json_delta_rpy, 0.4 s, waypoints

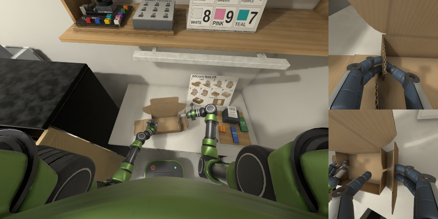R 498 -166 143, 28 36 -89, 21 -93 -31, 53, tips 0 -35 146, 12 35 146, -12 35 147. L 494 106 40, 82 4 -57, 5 -100 0, 0, tips 0 6 144, 12 -8 145, -12 -7 146. Base. Head 0 60. Camera 96 -1 950, 50 0 -87, 0 -100 0

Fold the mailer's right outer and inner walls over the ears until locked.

{"right": {"position": {"x": -2.1, "y": 67.5, "z": 13.2}, "rotation": {"roll": 0.4, "pitch": -0.2, "yaw": 0.0}, "grip": 0.41, "thumb": {"thumb_x": 0.0, "thumb_y": 0.3, "thumb_z": 0.1}, "index": {"index_x": 0.0, "index_y": -1.7, "index_z": 0.1}, "middle": {"middle_x": 0.0, "middle_y": -0.5, "middle_z": 0.0}}, "left": {"position": {"x": -0.8, "y": -0.7, "z": -8.2}, "rotation": {"roll": 0.1, "pitch": -0.5, "yaw": -0.4}, "thumb": {"thumb_x": 0.0, "thumb_y": -26.7, "thumb_z": -17.2}, "index": {"index_x": 0.0, "index_y": 22.7, "index_z": -11.1}, "middle": {"middle_x": 0.0, "middle_y": 22.0, "middle_z": -12.0}}, "base": {"forward": 0.1, "left": 0.1, "turn_left": 0.0}}
